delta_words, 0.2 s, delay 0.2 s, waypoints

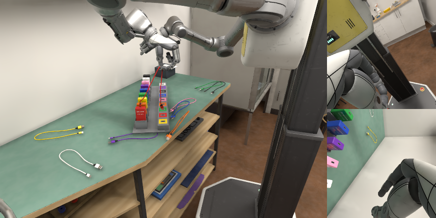R -125 294 1241, -61 64 46, -60 0 -80, 11, tips 15 31 135, 16 70 136, 7 47 80, -11 44 71. L 18 269 824, 14 98 -12, -94 17 29, 0, tips 17 -33 122, 22 -44 119, 7 -47 76, -11 -44 68. Base. Camera 1373, -2 48 88, 100 4 0

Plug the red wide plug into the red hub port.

R right 1 ccw 1 close 1t500500500i499501499m500499500r500500499 L right 20 up 96 away 10 tipnear 2 ccw 12 tipright 1t500497501i499492504m500500504r500499502 B500500500
